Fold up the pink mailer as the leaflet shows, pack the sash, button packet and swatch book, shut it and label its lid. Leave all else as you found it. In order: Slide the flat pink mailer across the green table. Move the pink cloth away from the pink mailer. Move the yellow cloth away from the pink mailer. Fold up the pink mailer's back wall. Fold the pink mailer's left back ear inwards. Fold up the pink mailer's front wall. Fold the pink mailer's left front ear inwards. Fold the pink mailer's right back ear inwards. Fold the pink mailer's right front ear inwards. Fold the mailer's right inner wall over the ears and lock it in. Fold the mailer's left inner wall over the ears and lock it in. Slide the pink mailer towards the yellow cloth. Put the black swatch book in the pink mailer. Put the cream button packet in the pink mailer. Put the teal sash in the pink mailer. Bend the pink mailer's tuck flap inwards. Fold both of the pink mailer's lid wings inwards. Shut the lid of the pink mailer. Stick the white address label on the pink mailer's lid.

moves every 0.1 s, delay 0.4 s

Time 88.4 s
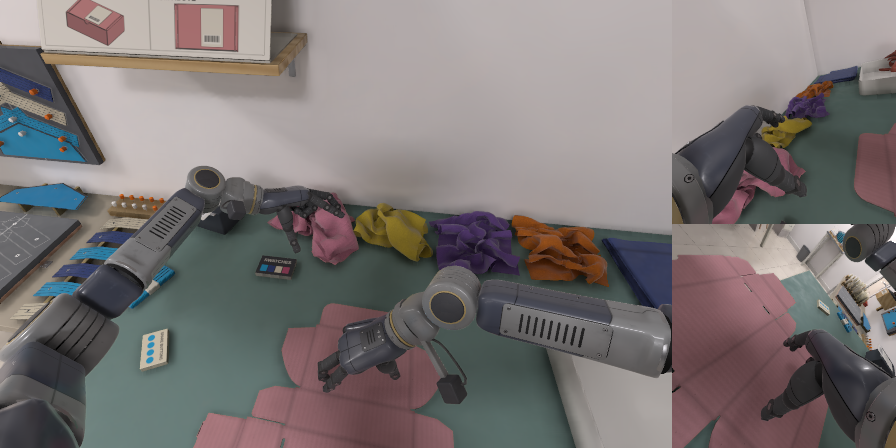C542 R510645313500600504401501487096t515488623i523606624m506606625r490540566l479539559e605577287 L487622378554583487423542451096t515512623i524395624m507394626r490459566l479461559e413600304 E508542

R493499511498492501500 L467518463492515495500e496502495
R495499508499494501500 L467518463492515495500e496499497
R498500503500498500500 L466517463493514495500e497500498
L476512472494511497500e501501500
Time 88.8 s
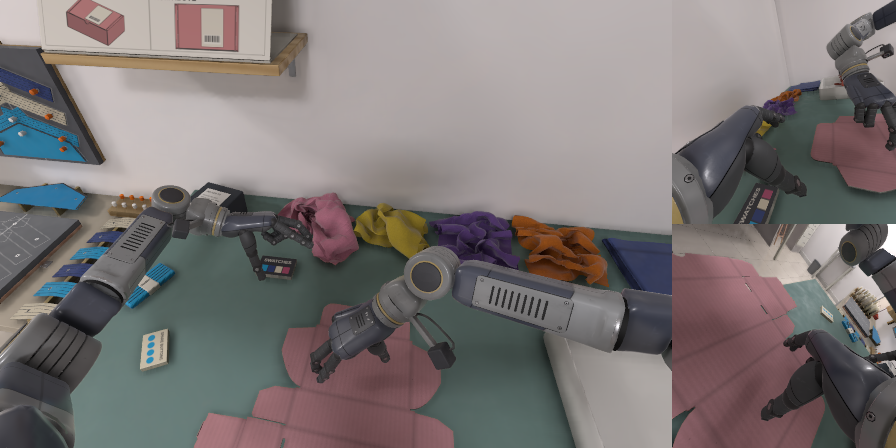C542 R507644318500600501403500475096t515488623i523606624m506606625r490540566l479539559e599580292 L471629363556576467418545465096t515512623i524395624m507394626r490459566l479461559e408603299 E508542

L490505486
R502499499500500500500 L499501496
hold
L501500499
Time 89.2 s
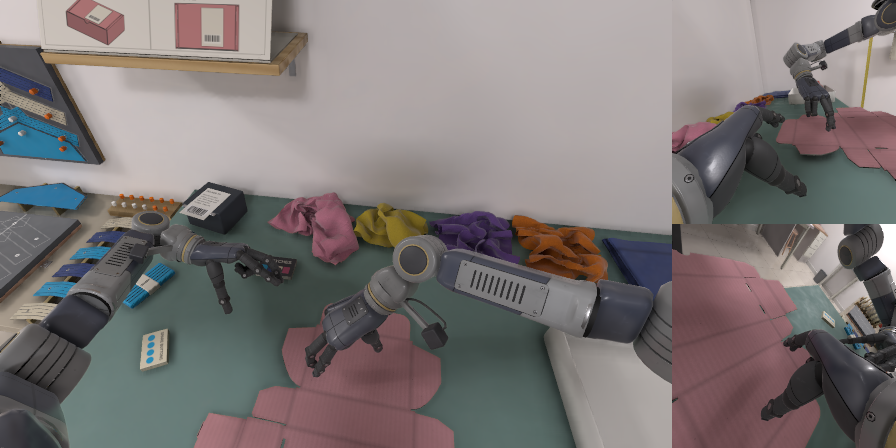C542 R505644321499600500405499468096t515488623i523606624m506606625r490540566l479539559e595581295 L457636347553567448416549477096t515512623i524395624m507394626r490459566l479461559e406604295 E508542

hold
hold
L502500498
hold
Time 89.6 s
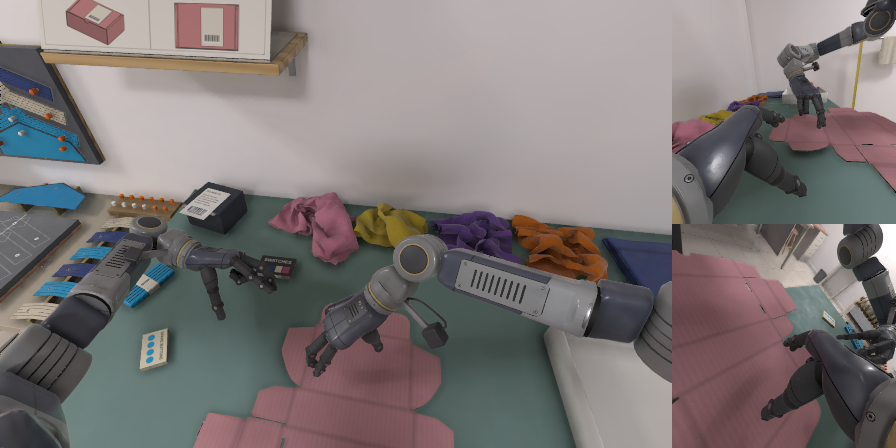C542 R505644321499600500405499468096t515488623i523606624m506606625r490540566l479539559e595581295 L455636345551566445415548479096t515512623i524395624m507394626r490459566l479461559e406604295 E508542

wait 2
B496501500
B485502499
B470503498
B458505498
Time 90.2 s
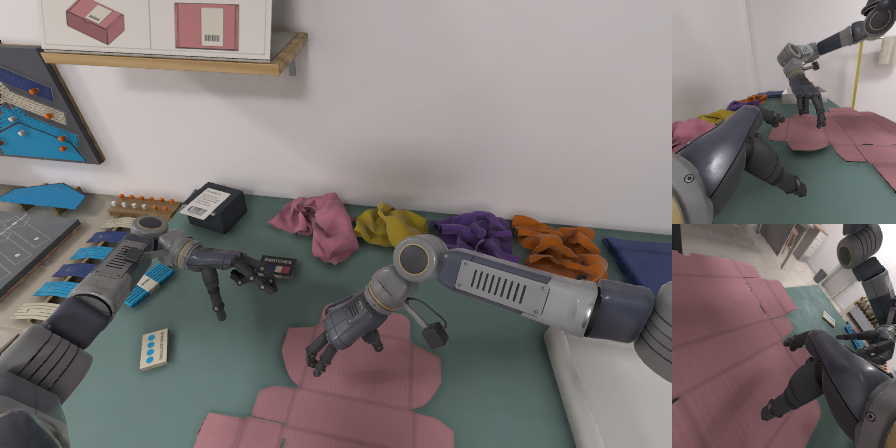C542 R505644321499600500405499468096t515488623i523606624m506606625r490540566l479539559e595581295 L456637345551566445415548478096t515512623i524395624m507394626r490459566l479461559e406604295 E508542

B449507498
B443507497
B443507497
B448507497
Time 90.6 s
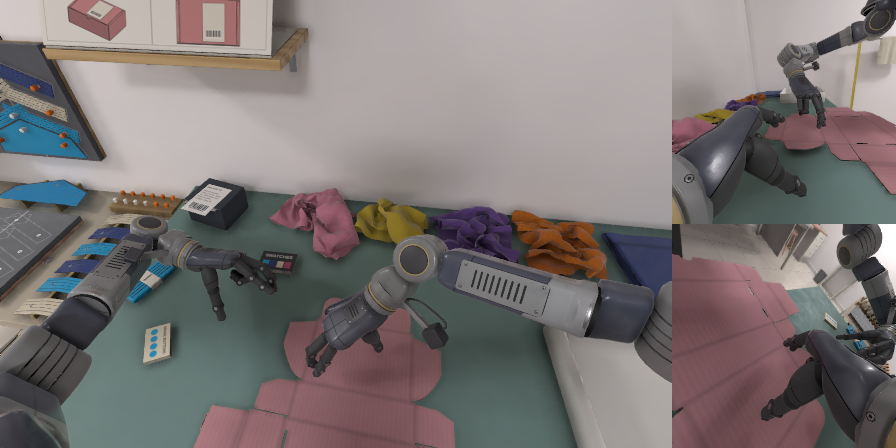C543 R505644320499600499405499468096t515488623i523606624m506606625r490540566l479539559e594581292 L455637344551566445415548478096t515512623i524395624m507394626r490459566l479461559e405604292 E508542

B455506497
B466504498
B480503499
hold
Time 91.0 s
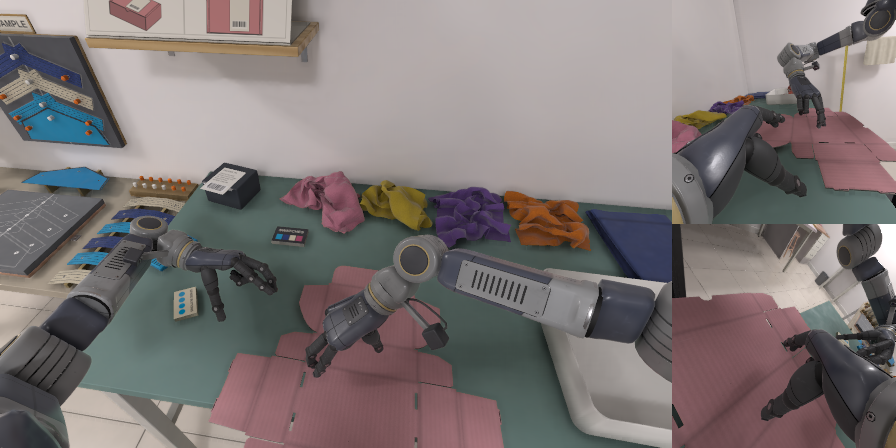C542 R505644321499600500405499468096t515488623i523606624m506606625r490540566l479539559e595581296 L456636345551566446415548479096t515512623i524395624m507394626r490459566l479461559e406605296 E508542

hold
R501501502
hold
hold
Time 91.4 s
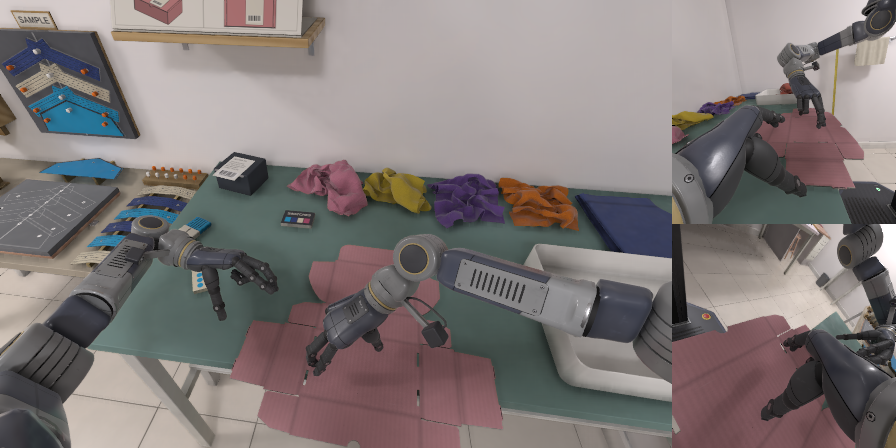C542 R505644323499600500405499468096t515488623i523606624m506606625r490540566l479539559e595581297 L456636346551566446415548479096t515512623i524395624m507394626r490459566l479461559e407604298 E508542

hold
hold
hold
hold
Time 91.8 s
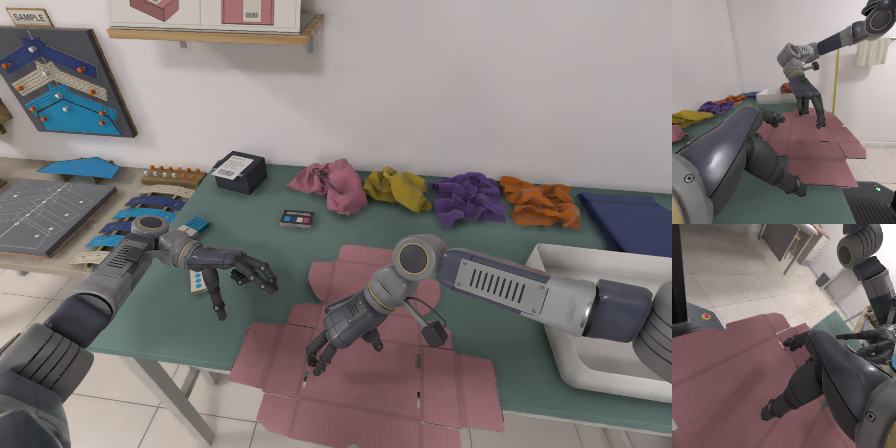C542 R505644321499600499405499468096t515488623i523606624m506606625r490540566l479539559e594581294 L456637345551566445415548478096t515512623i524395624m507394626r490459566l479461559e406604295 E508542

hold
Lt502499500i500499500
Lt522488503i500491496m500495499r500501503
Lt551457495i501480490m499482496r499498524l500500510
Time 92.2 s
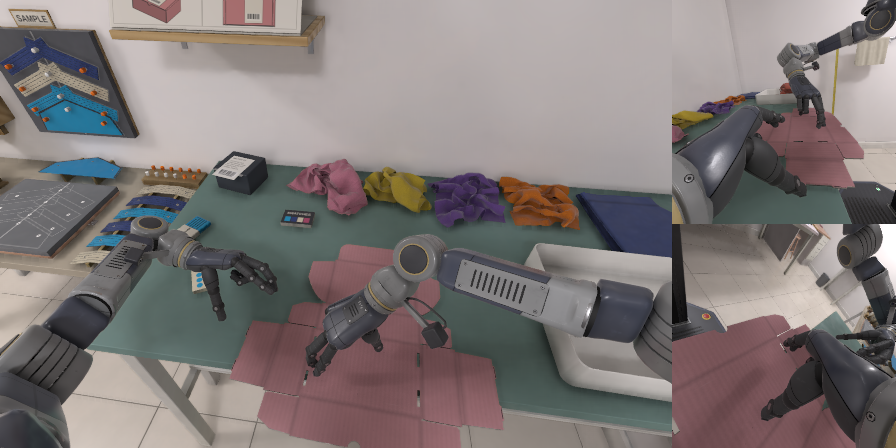C542 R505644322499600500405499468096t515488623i523606624m506606625r490540566l479539559e595581295 L456637345551566445415548478096t515512623i524395624m507394626r490459566l479461559e406604296 E508542

Lt559427477i502467478m498464486r495465551l495487535
Lt534409457i503469476m498466484r492411540l484448543
Lt496421456i502479481m499475485r493404512l481423521
Li501492491m499488490r497431485l484432495
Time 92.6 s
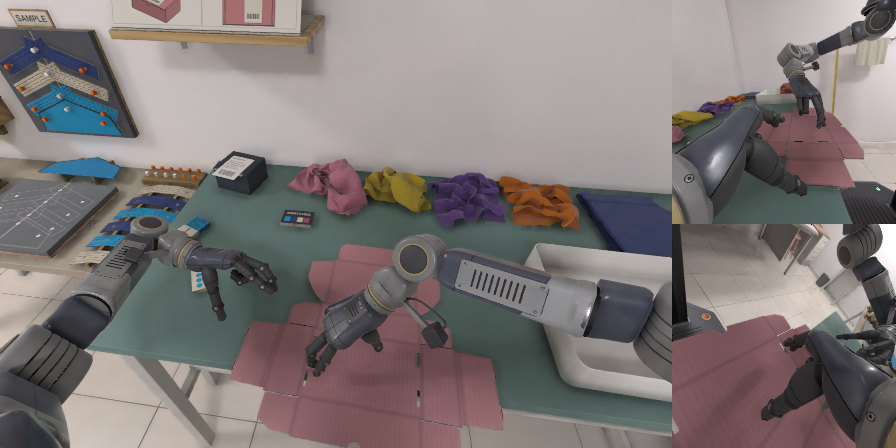C542 R505644321499600500405499468096t515488623i523606624m506606625r490540566l479539559e595581295 L456637345551566445415548479096t519510624i524394624m507393625r490460567l479461559e406604295 E508542

Lt482480489m500493494l493468488
Lt491497501i501506505m500510508r500493494l499490492
Lt492507510i502515512m500563521r502532516l502510507
Lt488514515i503518514m501604493r505585506l510549512
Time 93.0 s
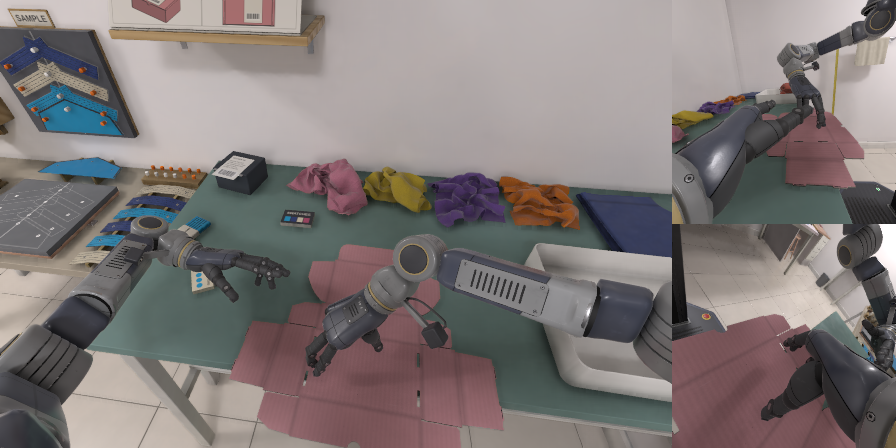C542 R505644321499600500405499468096t515488623i523606624m506606625r490540566l479539559e595581295 L456637345551566445415548478046t577419587i526361602m505355610r483385618l465418606e406604295 E508542

Lt479519515i502519512m501594451r507600465l517577486
Lt481517511i501512506m502551442r506568440l515566458
Lt486510505i500506502m501511465l512531453
Lt494504500i500502500l505504474
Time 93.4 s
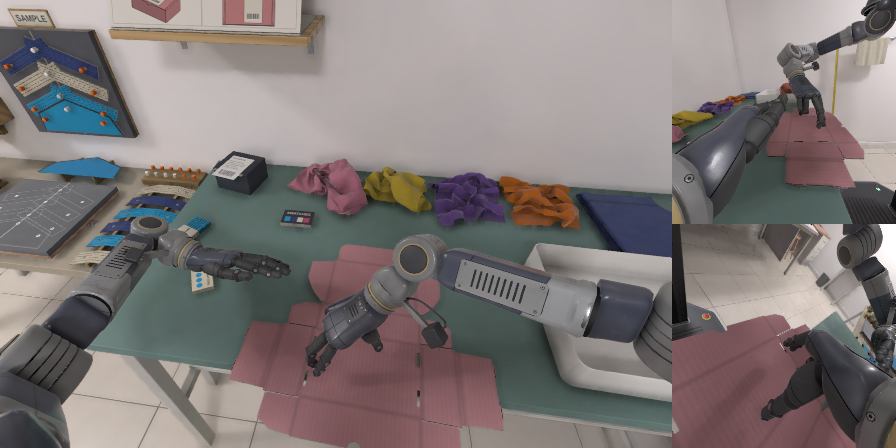C542 R505644321499600500405499468096t515488623i523606624m506606625r490540566l479539559e595581295 L456637345551566445415548478018t557401580i527367608m505367618r483365607l460385593e406604295 E508542

Lt498502499m500499494r500499494
Re499505499 Lt500501500l500499496
Re499518495 Lt500501500
Re497530491 Ll500500498
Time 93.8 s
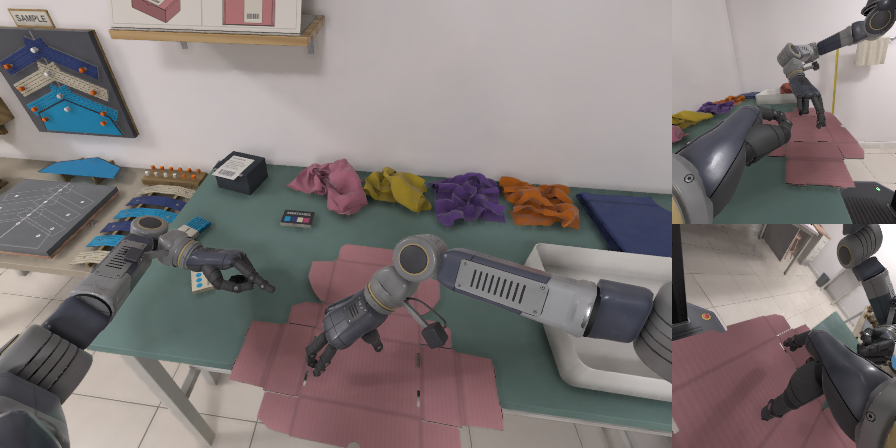C542 R505644321499600500405499468096t515488623i523606624m506606625r490540566l479539559e595581295 L456637345551566445415548478000t535420596i529390623m506461570r490463564l477464564e406604295 E508542

Re494535489
Re491534489
Re488533489
Re486532489 Ll500500499
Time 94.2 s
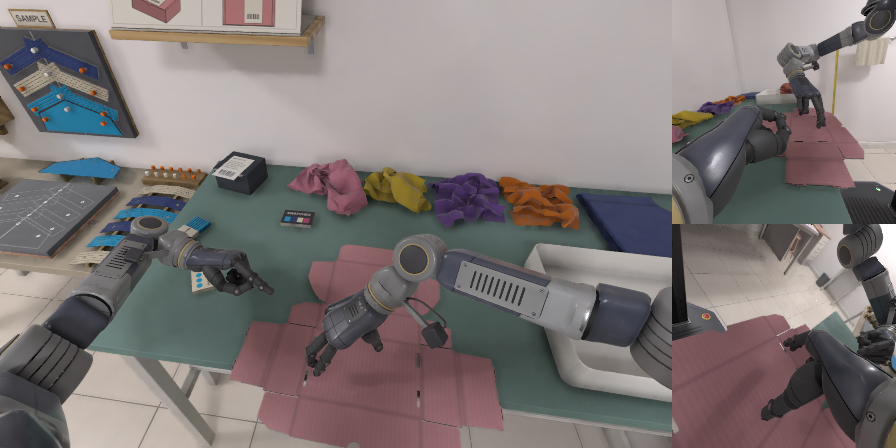C542 R505644321499600500405499468096t515488623i523606624m506606625r490540566l479539559e595584294 L456637345551566445415548479000t533422595i528393624m506460564r490462559l478462555e406604295 E508542

Re484529489
Re488519493
hold
hold
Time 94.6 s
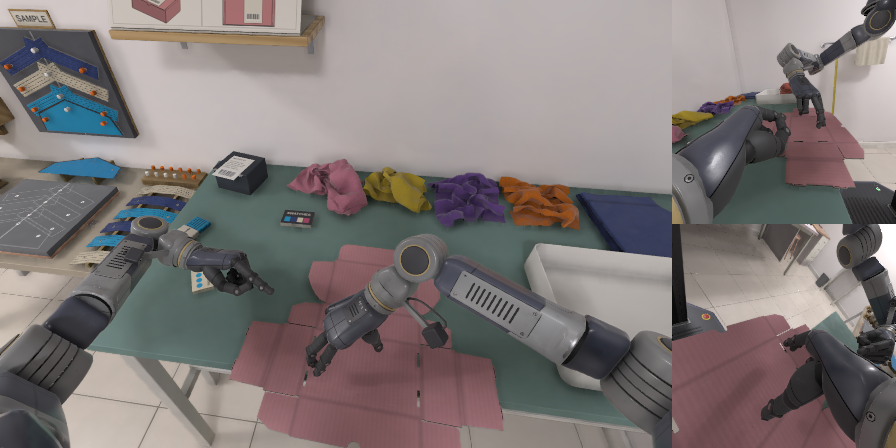C542 R505644321499600500405499468096t515488623i523606624m506606625r490540566l479539559e591600289 L456637345551566445415548478000t533422594i528393624m506460564r490462558l478463555e406604295 E508542

hold
R498511497501501500500 L500497497500501500500
R495521495501502500500 L499496496500502500500
R497519496500502500500 L499497497
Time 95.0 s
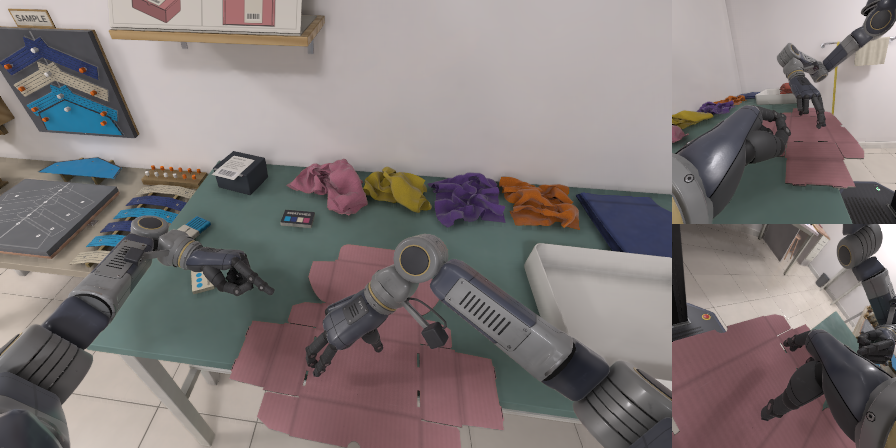C542 R505644321499600499405499468096t515488623i523606624m506606625r490540566l479539559e587608286 L456637345551566445415548478000t533422594i528393624m506460564r490462558l478463554e406604295 E508542

R500513499
R501510499
R500509499502500500500
R501506497507500499500
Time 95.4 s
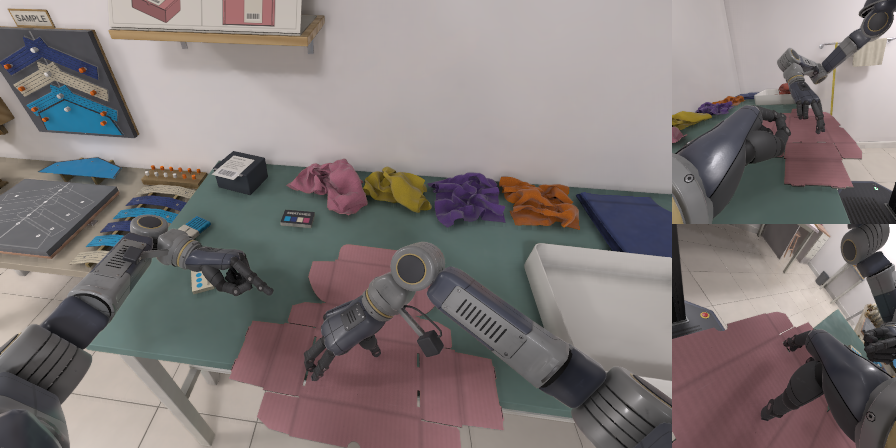C542 R504649320499600500405499470096t515488623i523606624m506606625r490540566l479539559e586610284 L455636344550566445415548480000t533422594i528393624m506460564r490462558l478463554e406604295 E508542

R501505495513500497500
R500504495516500496500e509502491
R500504495517500495500 L500499500
R500505496517500495500m500500502
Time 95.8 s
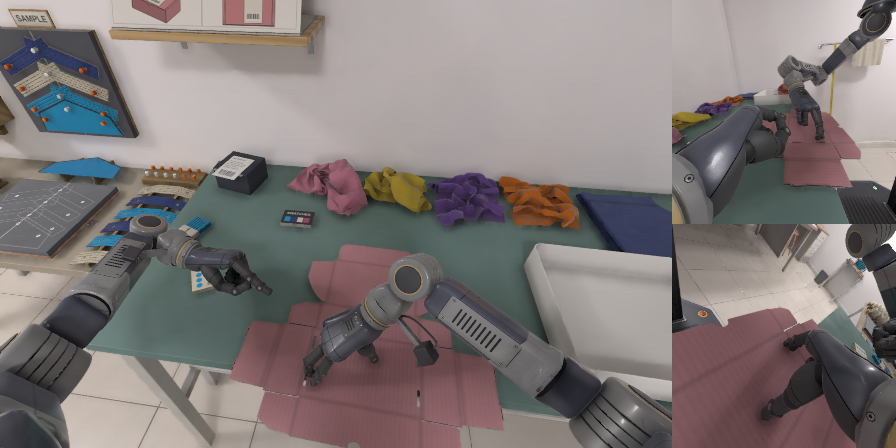C542 R503653321498600501404499471096t515488623i523606624m507606625r490540566l479539559e586613282 L455636344550566444415548480000t533422594i528393624m506460564r490462558l478463554e406604296 E508542

R500505496517500495500
R500505496517500495500
R500506497517501494500m499501502
R501506497517501494500
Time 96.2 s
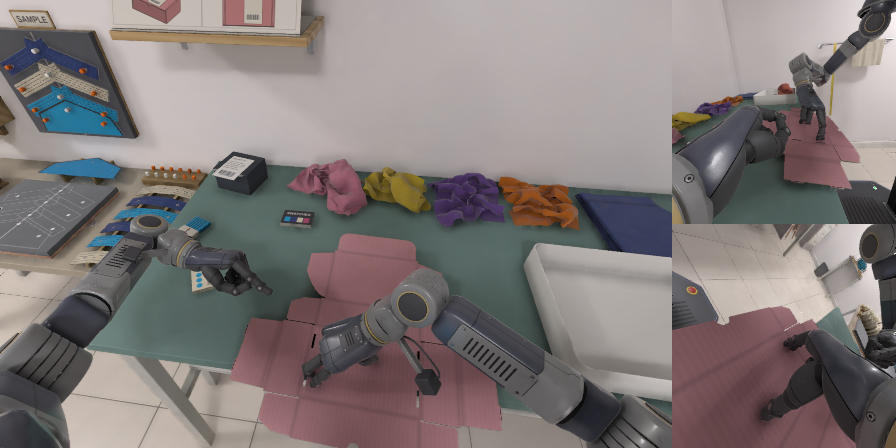C542 R503652320500597523404507471096t515488623i523606624m507606624r490540566l479539559e590614278 L455636345550566444415548480000t533422594i528393624m506460564r490462558l478463554e406604296 E508542

R501506498517501495500
R501507499517501495500m500503501
R502507500518502495500
R502507500518502495500t500502501m500504501
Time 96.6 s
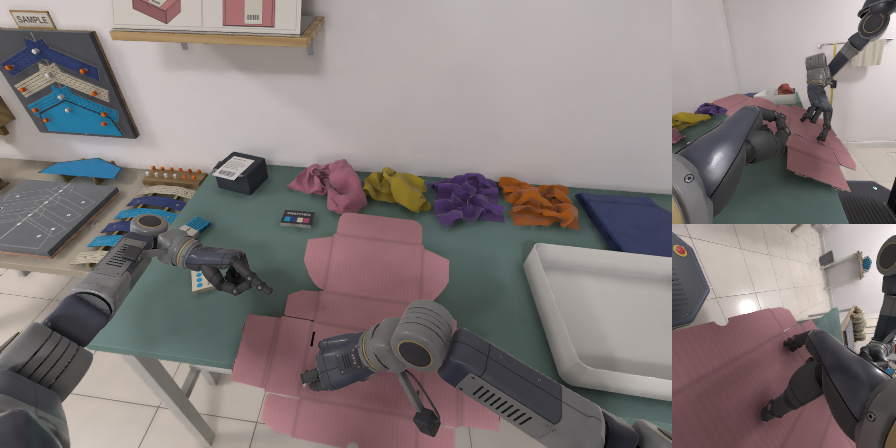C542 R503652319503589546405517474096t515487623i523606624m506605625r490540566l479539559e592617272 L455636345550566444415548480000t533422594i528393624m506460564r490462558l478463554e406604297 E508542

R502506501517502495500m500505501
R502506502517502495500
R502506502516502495500m500505500 L503500499
R502505503510502496500m499506500 L520501497
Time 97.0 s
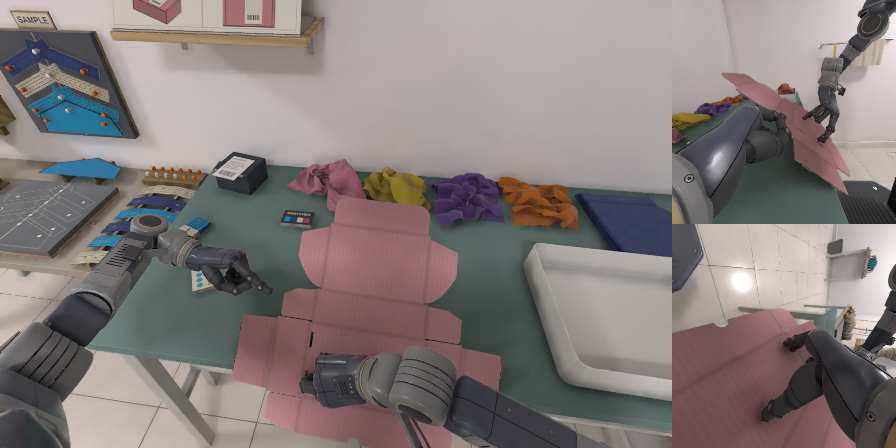C542 R502652318505574568405525480096t515487623i523606624m506604626r490540566l479539559e593621264 L455636345550566444415548480000t533422594i528393624m506460564r490462558l478463554e406604297 E508542

L538502494
R502504506m499506499 L546501493e508512496
Rm499506499 L547501493e509510498
L547502492e510510500
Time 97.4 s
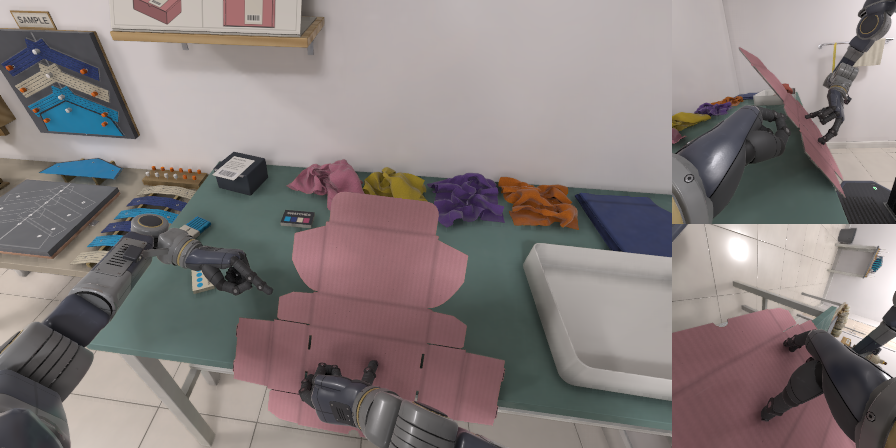C542 R502652317507555583406533487096t515488623i523606624m507605626r490540566l479539559e594624257 L456635345550566444414548480000t533422594i528393624m506460564r490462558l478463554e406604297 E508542

Rm499505500 L544503493501500500500
R503503507496502499500 L529502496504501500500i501497498
R504503509491501501500m498500501 L512500501507502501500
R504503511489500501500 L503502506509502501500t499501501
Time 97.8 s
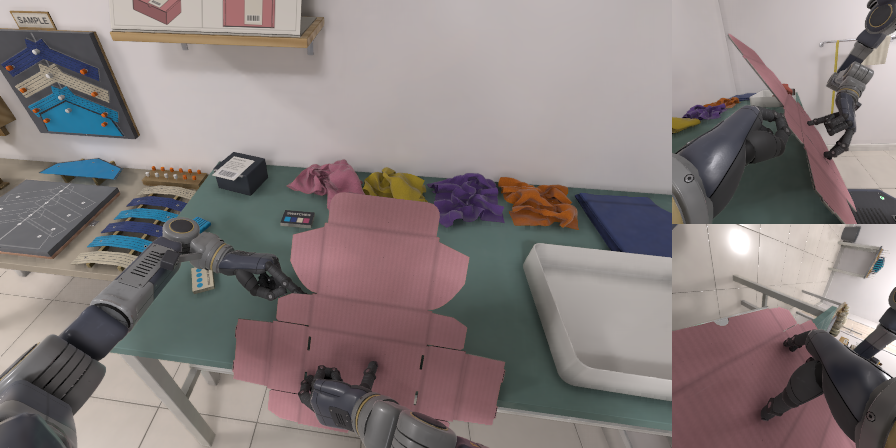C542 R502652317508553585407534487096t515488623i523606624m507606625r490540566l479539559e594624256 L474636342550566444414548480000t533421593i528393624m506460564r490462558l478463554e409609295 E508542

R504504512488500502500m498499501 L501504508509502501500
R505505512488499502500m499499500 L500505509508502503500t500501501i501496497
R506506512488499502500t499503501m499498500 L500505509508502504500i501495497
R506507512487499503500 L500505507509503503500i501495496
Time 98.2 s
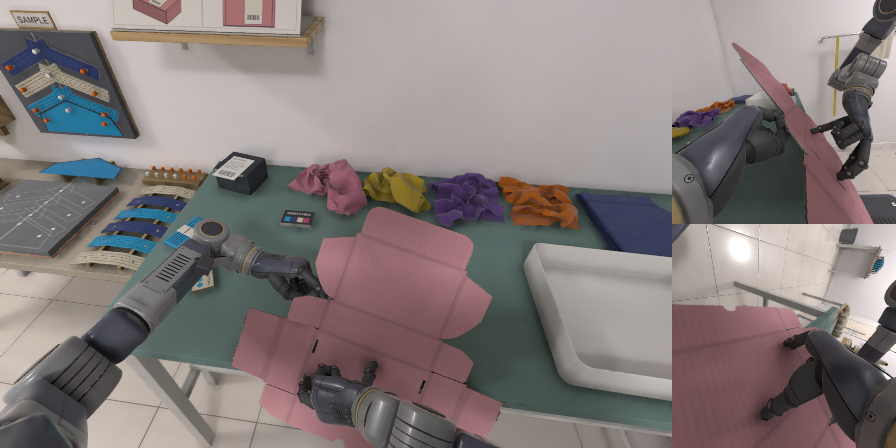C542 R502652317507559581406532485096t515488623i523606624m507610625r490540566l479539559e594623258 L487637341548570447414548484000t533422594i528394624m506460564r490462558l478463554e413611296 E508542

R506507512487499504500t499504501m500497501 L500506506509503503500i502495496
R506507512487498504500m500497501 L501506506509503504500t502501501i502495495
R506508511487498504500t500505502m500496501 L501506505509503504500i503496495
R507508511487498505500t500506502i501500500 L501507503508503504500t502500501
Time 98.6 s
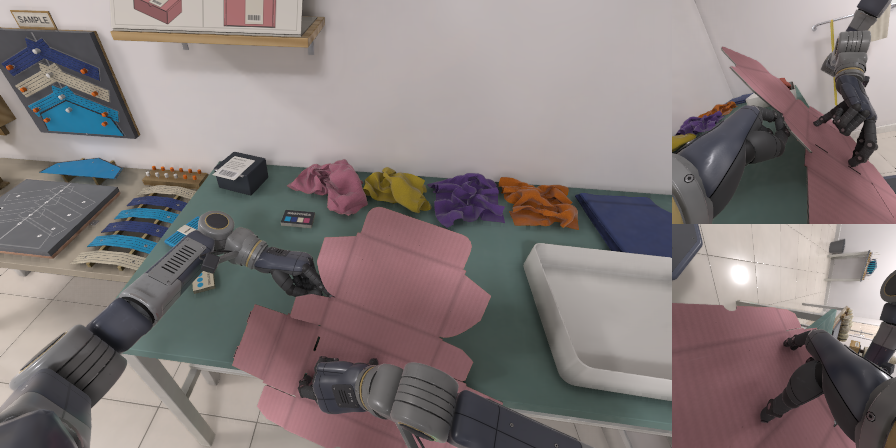C542 R502652318504572569406525478096t515486622i523606624m506609625r490540566l479539559e595619265 L487639346545577455412546492000t531422594i527394624m506460564r490462558l478463554e415609299 E508542

R507509510487498505500t500507502m500496501 L501507502508502504500i503496497e496496501
R506509509487498505500m500495501 L501507501508502505500i502497498
R506509509487499505500t500507502 L501507500508502505500t501499499
R505510508487499505500m500494501 L500507498508502505500i501499500
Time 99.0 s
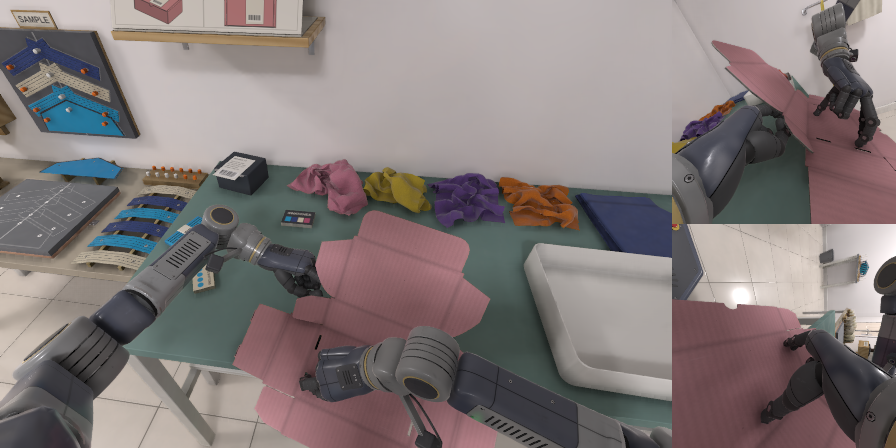C542 R503653319500584554405516474096t514485622i523606624m506609625r490540566l479539559e597615271 L487642349539585464409542501000t532423595i528391620m506460564r490462558l478463554e415607301 E508542

R504510506489499505500t500506502i500498501m501494501 L500506497507502505500
R504510503499499505500t500506502i500497501 L499500492508501508500t500499499i501499501
R504509501510499506500 L498493486509499511500t500499498i501500501
R504509499515499507500i500495502 L498491483505498511500
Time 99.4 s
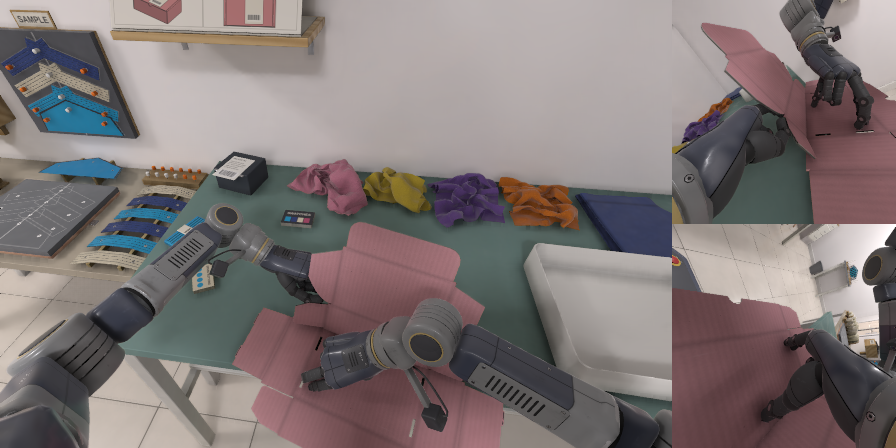C542 R503653320493592538404505471096t515487623i524608624m506608625r490540566l479539559e597612274 L487646350532591473407535507000t533423596i529389618m506460564r490462558l478463554e414606301 E508542

R504509499517499508500m500502500 L498494482501497509500i500501501
R503509500517499508500t503506502i500493503m500503500 L498497483499496507500t501497497i499503503e489495494
R503509499516499507500t505506502 L498499483497496506500t501496496
R503509499516499507500t507506502i500492502m500502499 L499502483496496505500t501496495i499501501
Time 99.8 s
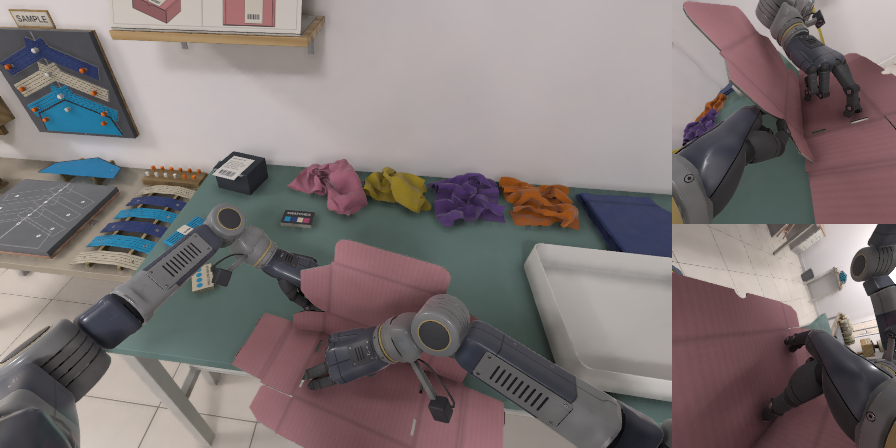C542 R503653320486592536405497470096t514488623i524609623m506603626r490540566l479539559e598614269 L486646348521597484403523511000t533423596i530388618m506460564r490462558l478463554e409606298 E508542

R503508500515500506500t508506502i501492502 L500504483496496504500t501495494i500502501
R502508500512500505500t509507503i502492503 L501506484496497504500t502495493
R502508500510499505500t510506503 L501507485496499503500t502494493
R502508501507499504500t511507502 L501508486496500502500t502494493i502504502
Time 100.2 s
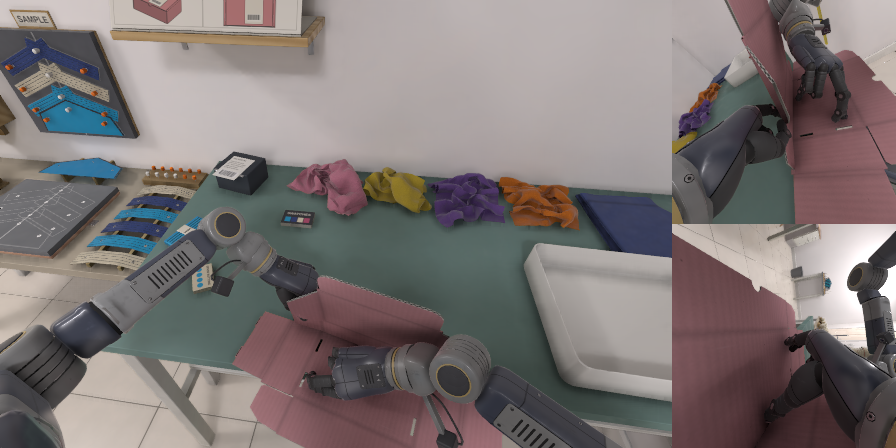C542 R504654319477578558405495469096t510487622i523608623m506605626r490540566l479539559e600620254 L484645341511598484401511505000t532425597i529389621m506460564r490462558l478463554e405604295 E508542

R502507501505500502500t511506502i503493502 L501508488497500502500t502494493i502505502
Rt511506502 L502506490t502494492
Ri504493502 Lt502494492i503507503
Rt510505502 L503504493499502502500t502494491i503508503
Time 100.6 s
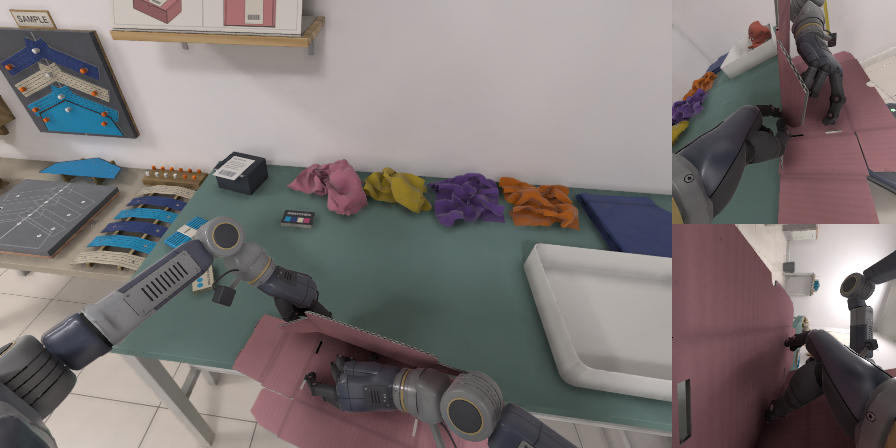C542 R504654319471562573406494467096t511488623i522606624m506606625r490540566l479539559e602621244 L483647336508598479400507498000t532424596i527387620m506460564r490462558l478463554e403605292 E508542

Rt512505502 Lt502493491i504509503
Rt511505502i504493502 L503504493
Rt512505502 L503504493499503502500t502493490i504510504
Rt513505502i505493502 Li504511504
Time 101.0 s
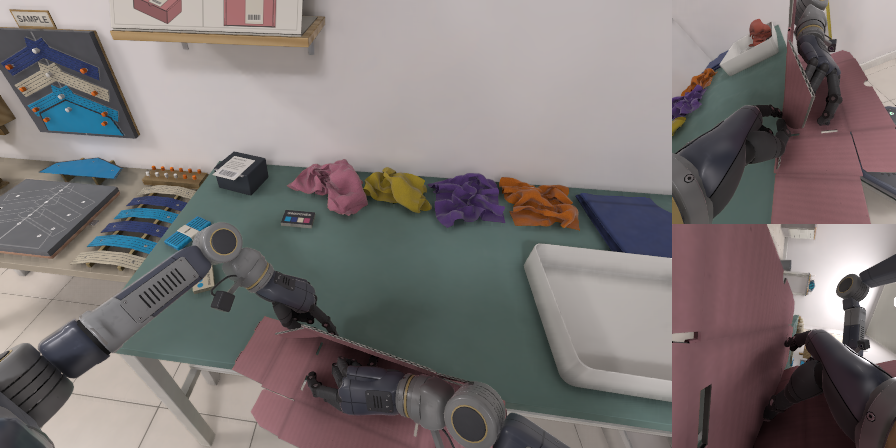C542 R504654319469558576406493467096t513489623i522606624m506606625r490540566l479539559e604620243 L482648335508597478400507496000t532423596i527386620m506460564r490462558l478463554e403606290 E508542

Lt502493489i505512504
R502508502 L504504494 B499500500
R502508503 L504504496t501492488i505512504 B497500500
R503508505i504492502 L504504497i505513504 B496500500
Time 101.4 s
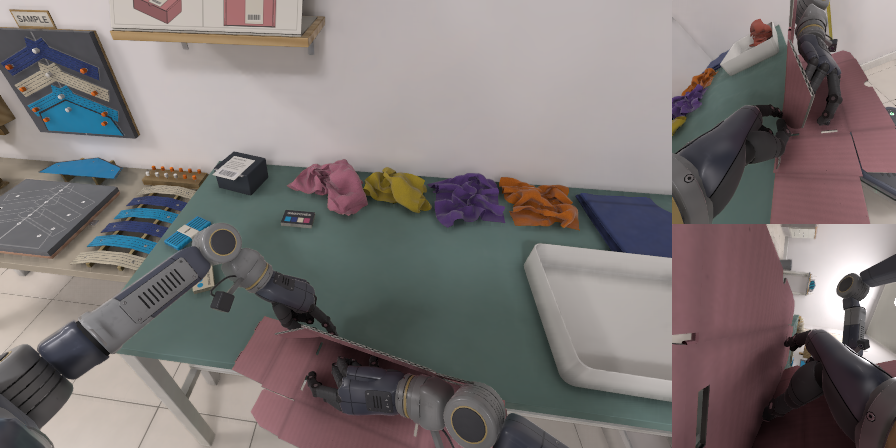C542 R504654319469558576406493467096t513488623i522606624m506606625r490540566l479539559e603620243 L482648335509597477400508495000t533423596i527386620m506460564r490462558l478463554e403606290 E508542

R503508506t513505501i504491502 L504504499i505514504 B494500500
R503508508t513505502i504490503 L504504500t501492487i505515505 B493500500
R503509509i504489503 L504504502 B492500500
R504509511i504487504 L505504503t500491486i505516505 B490500501
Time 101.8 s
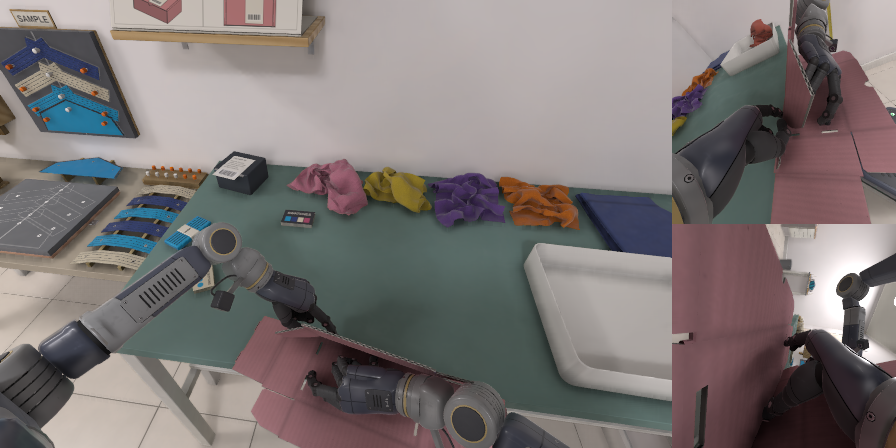C542 R504653320469557576406493467096t514488623i523606624m506606625r490540566l479539559e603620243 L482648335509597477400508495000t533423596i528387620m506460564r490462558l478463554e403606290 E508542

R504509513t514506502i504487503 L505504504 B489500501
R504509513i504486503 L504504505t500491485e506493513 B488500500
R504509514 L504504506i505517505e507492514 B487500500
R505509516 L505504508t500490484 B486499500
